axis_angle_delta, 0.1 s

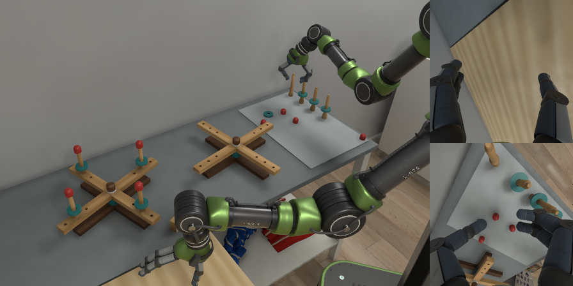R 508 -606 144, 1 -1 -100, -100 -6 -1, 45, tips 0 -32 129, 12 31 131, -12 31 131. L 673 471 136, 49 21 -85, -78 -33 -53, 126, tips 0 75 145, 12 -74 147, -12 -74 147. Base. Camera 398 1017 1033, 22 -76 -62, -96 -29 1

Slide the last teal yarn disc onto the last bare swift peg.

right position: 5.2 6.1 -1.7; rotation: 0.11 0.04 -0.99 4.5; gripper: 4.5; thumb: 0.0 0.0 0.0; index: 0.0 -0.1 0.0; middle: 0.0 0.0 0.0
left position: 0.0 0.0 0.0; rotation: -0.97 -0.24 -0.11 0.1
base: 0.0 0.0 0.0
